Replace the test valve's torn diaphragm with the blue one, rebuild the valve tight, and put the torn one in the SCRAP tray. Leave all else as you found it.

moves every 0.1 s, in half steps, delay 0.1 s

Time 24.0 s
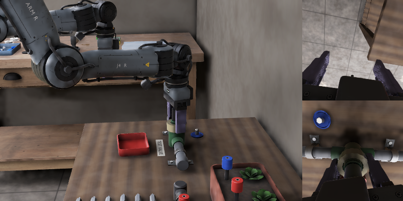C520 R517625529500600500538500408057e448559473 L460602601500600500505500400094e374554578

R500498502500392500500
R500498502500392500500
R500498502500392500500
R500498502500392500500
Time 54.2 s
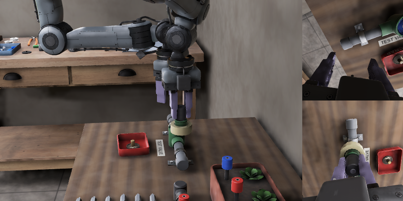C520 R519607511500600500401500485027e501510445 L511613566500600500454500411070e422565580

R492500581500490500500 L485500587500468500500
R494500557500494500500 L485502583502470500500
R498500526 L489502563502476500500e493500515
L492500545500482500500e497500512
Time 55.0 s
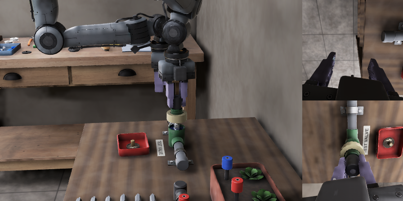C520 R517607529500600500403500478027e501511464 L507614592500600500485500401070e418565583

R502504500
R502520500
R500534500
R500532500
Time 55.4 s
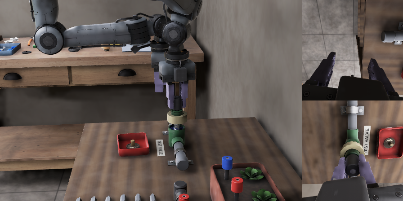C520 R517609529500600500402500478027e501511465 L507614592500600500484500401070e418565583

R500526498
R500522500
R500518500
R500510500
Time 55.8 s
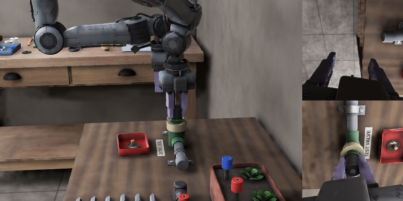C520 R517615529500600500403500478027e499514466 L507614592500600500484500401070e418565583

R500504500
hold
hold
R500500500
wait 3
R500500500500500500540
R500500500500500500540
R500500500500500500540
R500500500500500500540
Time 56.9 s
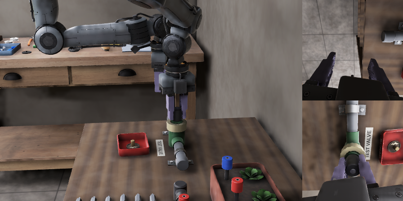C520 R517616529500600500403500478027e499515466 L507614592500600500484500401070e418565583

R500500500500500500540
R500500500500500500532
hold
hold
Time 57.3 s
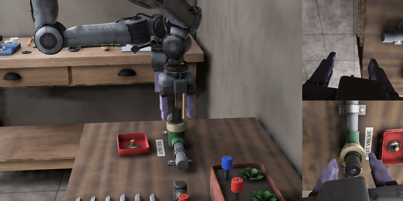C520 R517616529500600500403500478067e499515466 L507614592500600500484500401070e418565583

R500506500
R500522500500498500500
R498534500
R498534500
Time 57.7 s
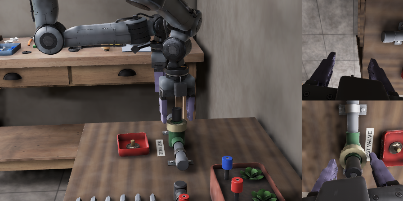C520 R517620529500600500403500477068e498516467 L507614592500600500484500401070e418565583

R500526500
hold
hold
R502500500500500500479
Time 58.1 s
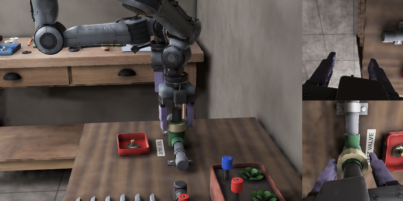C520 R517624529500600500403500477068e497519469 L507614592500600500484500401070e418565583

hold
hold
hold
hold
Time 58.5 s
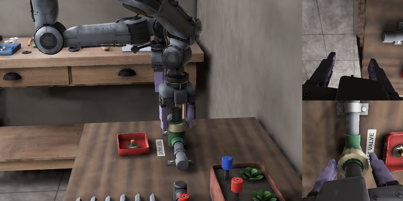C520 R517624529500600500403500477067e497519469 L507614592500600500484500401070e418565583

hold
hold
hold
R500500500500546500500
R500500500500592500500
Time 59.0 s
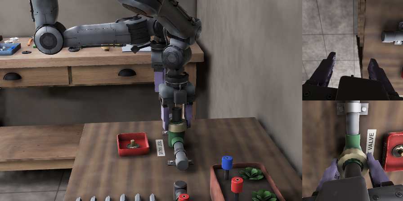C520 R517624529500600500403500477057e497519469 L507614592500600500484500401070e418565583

R500500500500608500500
R500500500500608500500
R500500500500608500500
R500500500500610500500
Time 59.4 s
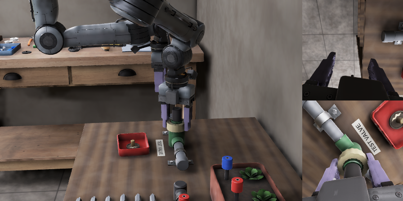C520 R517624529500600500413500550057e494524467 L507614592500600500484500401070e418565583

R500500500500610500500
R500500500500608500500
R500500500500608500500
R500500500500610500500
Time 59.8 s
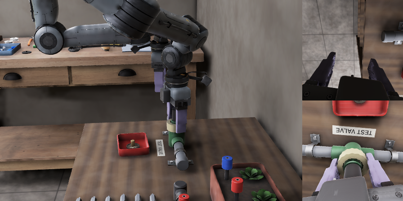C520 R517624529500600500479500598057e490530466 L507614592500600500484500401070e418565583

R500500500500610500500
R500500500500608500500
R500500500500608500500
R500500500500610500500
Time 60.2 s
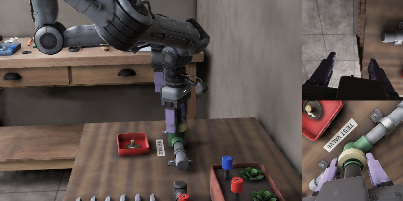C520 R517624529500600500558500581057e486536465 L507614592500600500484500401070e418565583

R500500500500610500500
R500500500500608500500
R500500500500608500500
R500500500500608500500
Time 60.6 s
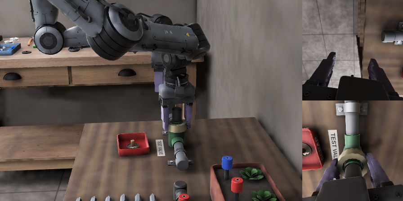C520 R517625529500600500599500512057e481541466 L507614592500600500484500401070e418565583

R500500500500608500500
R500500500500610500500
R500500500500610500500
R500500500500608500500
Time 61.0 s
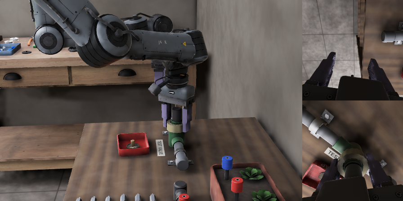C520 R517625529500600500575500434057e474546468 L507614592500600500484500401070e418565583

R500500500500608500500
R500500500500602500510
R500500500500562500507
R500500500500520500500
